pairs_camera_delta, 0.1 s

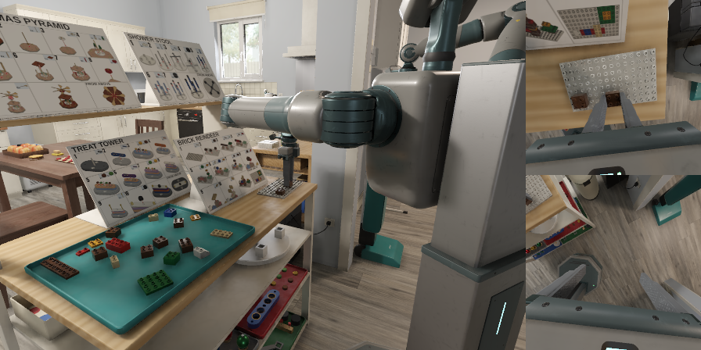R 584 -233 1243, 1 96 29, 91 -13 40, 128. L 113 31 1316, 1 95 30, 46 -27 84, 31. Base. Camera 458, -1 -95 -30

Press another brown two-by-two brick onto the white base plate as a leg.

R: position x=+0 y=+0 z=+0 rotation rx=+0.1 ry=+0.0 rz=+0.0 | L: position x=-1 y=+0 z=+0 grip=-30 | base forward=+0 left=+0 turn_left=+0.0
